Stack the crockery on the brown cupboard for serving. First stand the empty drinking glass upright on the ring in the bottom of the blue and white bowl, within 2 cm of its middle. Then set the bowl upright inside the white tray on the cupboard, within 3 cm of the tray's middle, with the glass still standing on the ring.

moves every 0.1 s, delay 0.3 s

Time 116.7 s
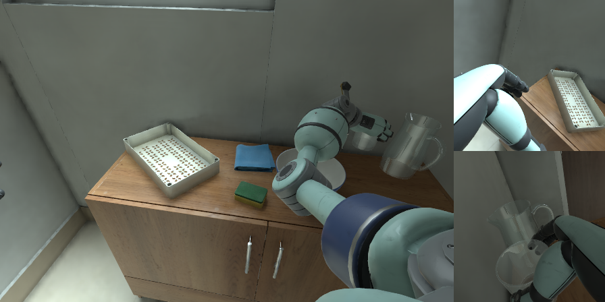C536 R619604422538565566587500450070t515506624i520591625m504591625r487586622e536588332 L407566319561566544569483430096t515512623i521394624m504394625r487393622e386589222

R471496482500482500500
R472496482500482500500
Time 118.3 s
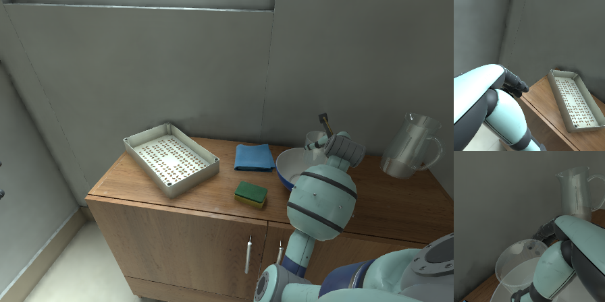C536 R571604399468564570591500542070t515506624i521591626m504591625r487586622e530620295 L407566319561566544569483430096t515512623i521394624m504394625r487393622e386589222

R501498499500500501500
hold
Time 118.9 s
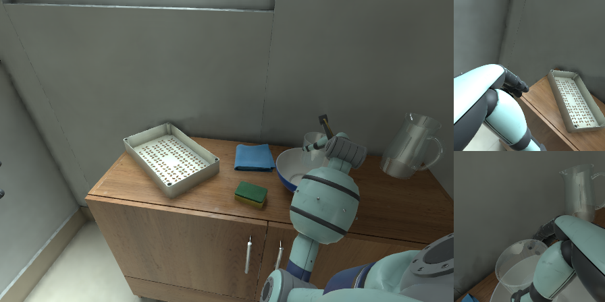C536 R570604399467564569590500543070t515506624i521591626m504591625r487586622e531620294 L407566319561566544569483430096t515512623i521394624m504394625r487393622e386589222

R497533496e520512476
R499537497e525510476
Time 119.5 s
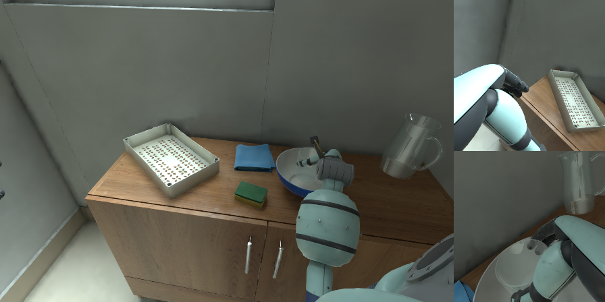C536 R568619398467564569590500543070t515506624i521591626m504591625r487586622e541626282 L407566319561566544569483430096t515512623i521394624m504394625r487393622e386589222

R501510499e508500501
R501506498e503499504
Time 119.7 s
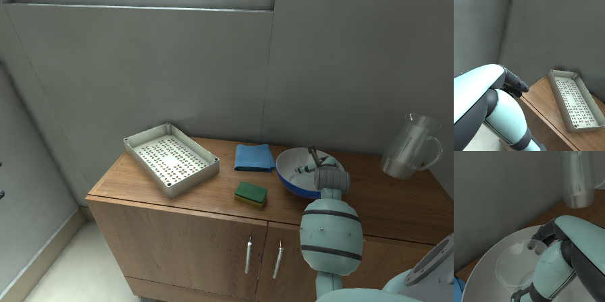C536 R568626398467564569590500543070t515506624i521591626m504591625r487586622e549628276 L407567319561566544569483430096t515512623i521394624m504394625r487393622e386589222

Re499499506
hold
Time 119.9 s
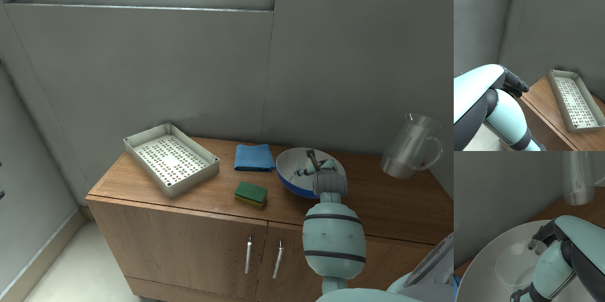C536 R568628398467564569590500543070t516506624i521591626m504591625r487586622e552628275 L407566319561566544569483430096t515512623i521394624m504394625r487393622e386589222

hold
R501499499500500500500
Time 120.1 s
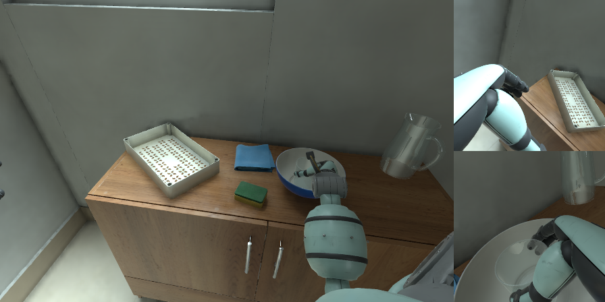C536 R568628398467564570590500543070t516506624i521591626m504591625r488586622e553628275 L407566320561566544569483430096t515512623i521394624m504394625r487393622e386589222

hold
Rt500525498
hold
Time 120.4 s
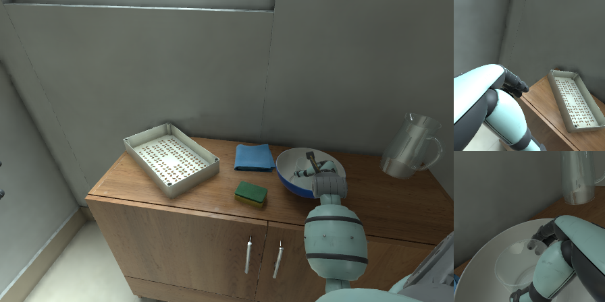C536 R568628398467564570590499543070t516506624i521591626m504591625r488586622e553628274 L407566319561566544569483430096t515512623i521394624m504394625r487393622e386589222

hold
R501498499500500500500
hold
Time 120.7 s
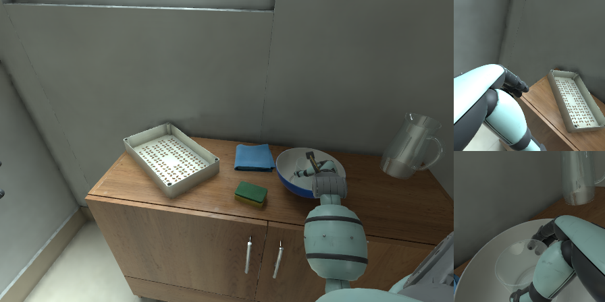C536 R568628398467564570590499543070t516506624i521591626m504591625r487586622e553628274 L407566319561566544569483430096t515512623i521394624m504394625r487393622e386589222

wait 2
R501499499t500515499i500492500m500496499
Rt500503500i500499500m500499500r500499500
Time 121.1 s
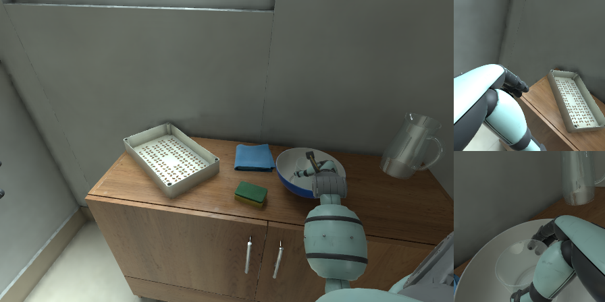C536 R568628398467564570590499543074t515504624i521592625m504592625r487586622e553628274 L407566319561566544569483430096t515512623i521394624m504394625r487393622e386589222

Rt500499500i500501500m500501500r500501500
hold
Rt500499500i500501500m500501500r500502500
Ri500501500m500501500r500502500
Rt500497500i500504500m500504500r500504500
Rt500491500i500507500m500507500r500510500
Rt500489500m500510500r500513500
Rt500489499i500506500m500510500r500511500
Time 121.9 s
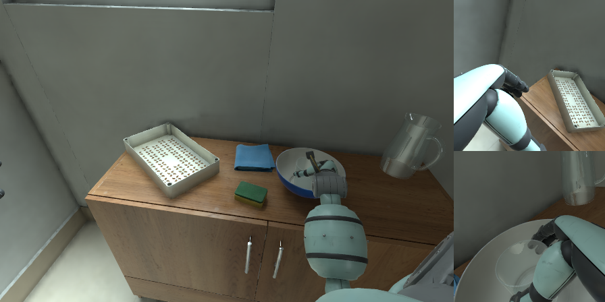C536 R568628398467564570590499543077t515502624i521594625m504593625r487589622e553628274 L407566319561566544569483430096t515512623i521394624m504394625r487393622e386589222

Rt500493499i500506499r500510500
hold
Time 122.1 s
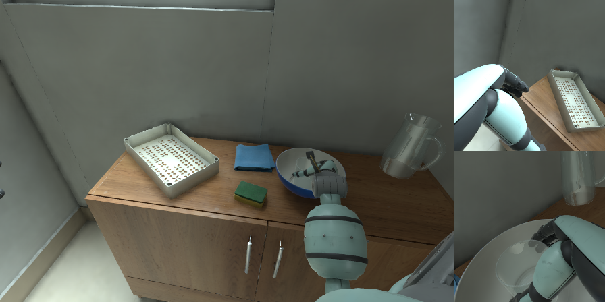C536 R568628398467564570590499543087t515497624i521599625m504598625r487595622e553628274 L407566319561566544569483430096t515512623i521394624m504394625r487393622e386589222

hold
hold
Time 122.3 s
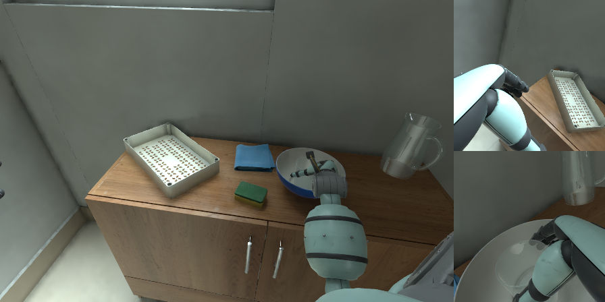C536 R568628398467564570590499543096t515489623i521604625m503605626r487604622e553628274 L407566319561566544569483430096t515512623i521394624m504394625r487393622e386589222

hold
hold
R501498497
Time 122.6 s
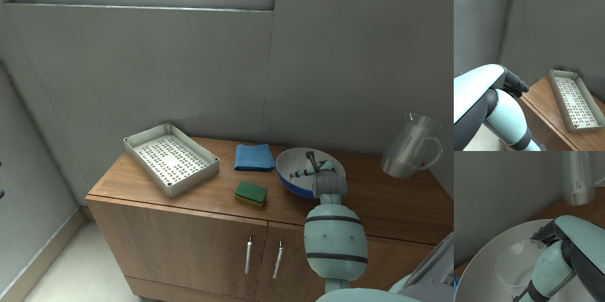C536 R568628398467564570590499543096t515488623i521606624m503606626r487607622e553628274 L407566319561566544569483430096t515512623i521394624m504394625r487393622e386589222

R504495493499500501500e509499504
R507490489e523498501
R510482485e533496499
R511476481e533494498
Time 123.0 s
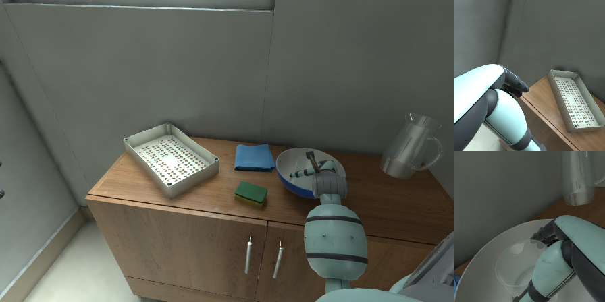C536 R568627397467564570590499543096t515488623i521606624m503606626r487607622e555628274 L407566319561566544569483430096t515512623i521394624m504394625r487393622e386589222

R511473480e523495499
R511475481e512496502
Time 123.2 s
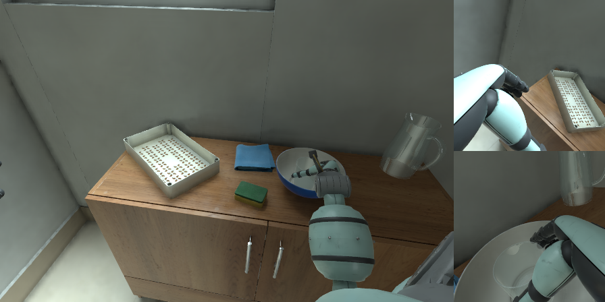C536 R569626395467564569590500543096t515488623i521606624m503606625r487607622e558628273 L407566319561566544569483430096t515512623i521394624m504394625r487393622e386589222

R508480486e505498505
R506488491e502499507
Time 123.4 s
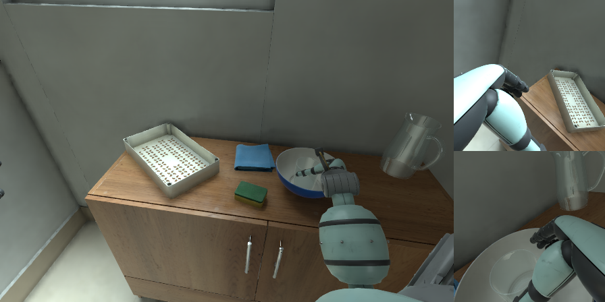C536 R572619391467564569590500543096t515488623i521606624m503606625r487607622e568626270 L407566319561566544569483430096t515512623i521394624m504394625r487393622e386589222

R503494495e499500508
hold
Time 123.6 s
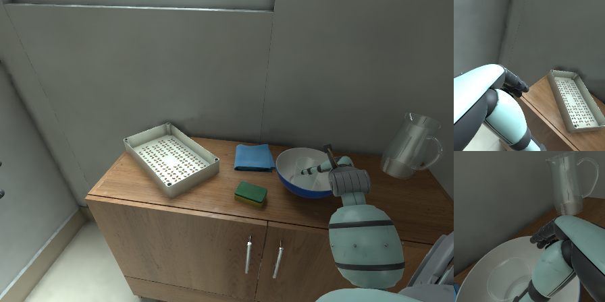C536 R574614387467564569590500543096t515488623i521606624m503606625r487607622e571626269 L407566320561566544569483430096t515512623i521394624m504394625r487393622e386589222

hold
hold
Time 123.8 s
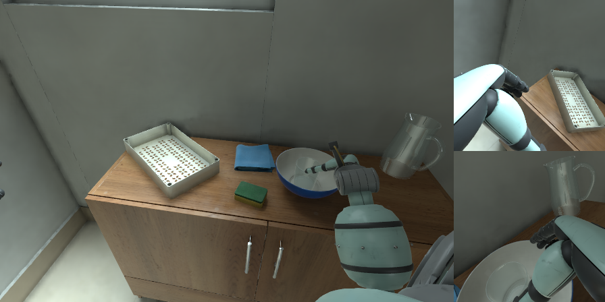C536 R575612386467564569590500543096t515488623i521606624m503606625r487607622e571625269 L407566319561566544569483430096t515512623i521394624m504394625r487393622e386589222

hold
hold
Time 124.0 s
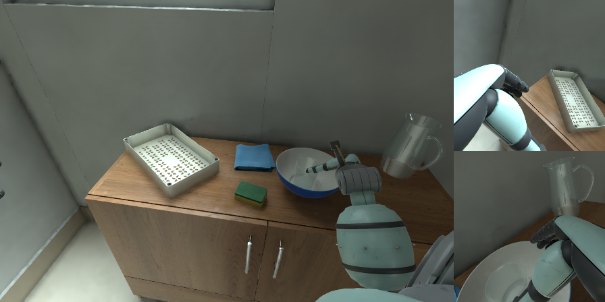C536 R574612386467564569590500543096t515488623i521606624m503606625r487607622e571625269 L407566319561566544569483430096t515512623i521394624m504394625r487393622e386589222

R502500500
hold
R502500499
hold
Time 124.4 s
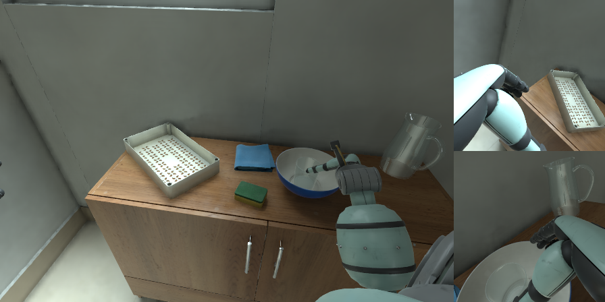C536 R574612386467564569590500543096t515488623i521606624m503606625r487607622e571625269 L407566319561566544569483430096t515512623i521394624m504394625r487393622e386589222

hold
R501499498501499498500t500506502i500499501m501500500r500499500
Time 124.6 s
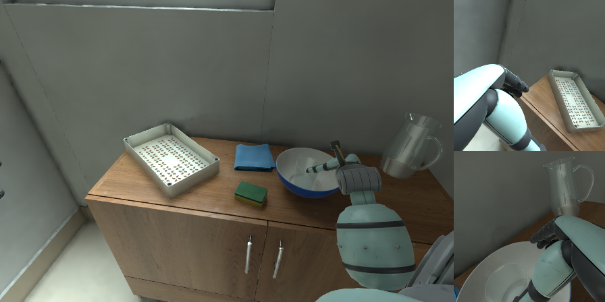C536 R575612386467564569590500543096t515488623i521606624m503606625r487607622e572625269 L407566319561566544569483430096t515512623i521394624m504394625r487393622e386589222

R500499496502497496500t500509502i500496502m501496500r500495500
R500498494503494493500t500512501i500493501m500493500r500492500
R501497492503492491500t500511500i500491501m500490500r500490500
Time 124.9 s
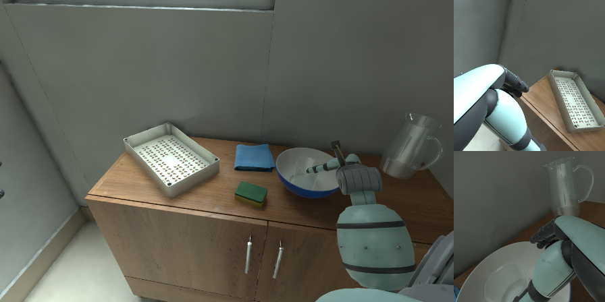C536 R575612386467564569590500543096t515488623i521606624m503606625r487607622e572625269 L407566319561566544569483430096t515512623i521394624m504394625r487393622e386589222

R501497491504491489500t500509500i500491500m500489500r500490500
R500498490505490488500t500509500m500489500r500490500
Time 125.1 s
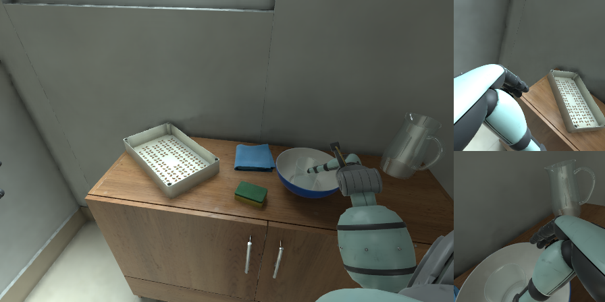C536 R575612385467564569589496546094t515495625i521603625m504603625r487603622e574625266 L407566319561566544569483430096t515512623i521394624m504394625r487393622e386589222

R500499490505490487500t500510500i500495499m500489500r500490500
R500499490505490487500t500511500i500493500m500489500r500489500
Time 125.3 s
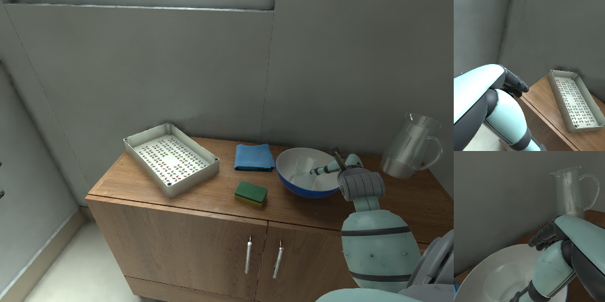C536 R575611384468565569585488551079t515502625i521595627m504597625r487597622e577624262 L407566319561566544569483430096t515512623i521394624m504394625r487393622e386589222

R500500490505489487500t500510500i500490500m500489500r500489500
R500500490506489487500t500509500i500489500m500489500r500489500e519489489
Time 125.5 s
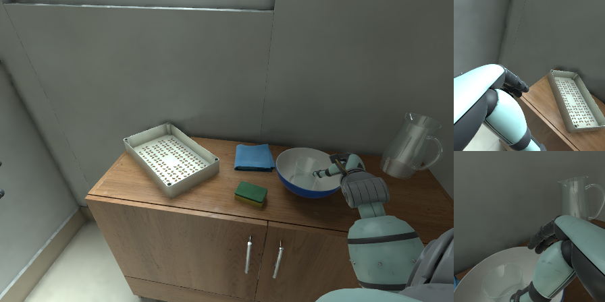C536 R574611382469566569579478557069t515507625i521592626m504590625r487590622e581622258 L407566319561566544569483430096t515512623i521394624m504394625r487393622e386589222

R501501490506489487500t500507500i500490500m500495500r500495500
R501502490505490487500t500502500i500491500m500495500r500495500
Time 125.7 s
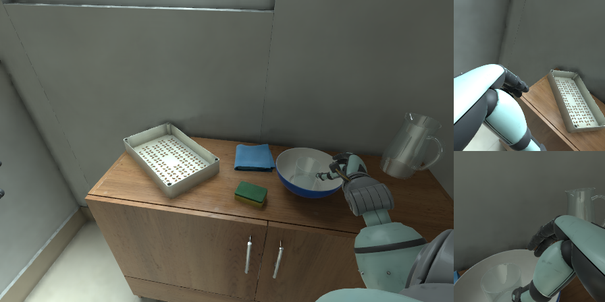C536 R574611380471566569572468561056t515514625i521587626m504583626r487583622e585620253 L407566320561566544569483430096t515512623i521394624m504394625r487393622e386589222

R500503490505490487500t500502500i500495500m500496500r500496500
R500503490505489487500t500501499m500499499
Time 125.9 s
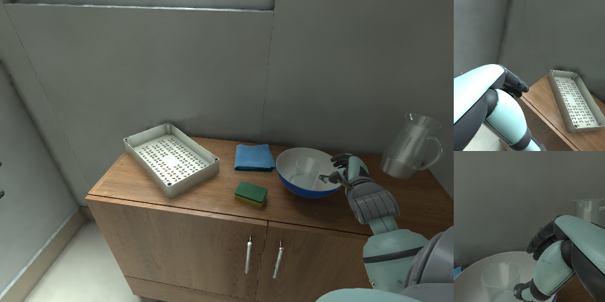C536 R574611378472566569564459565044t515519625i521580626m504576626r487577622e590617249 L407566320561566544569483430096t515512623i521394624m504394625r487393622e386589222

R500504490505489486500t501509498i500495499m500498499
R501504491505490487500t500501500i501498500m500499500
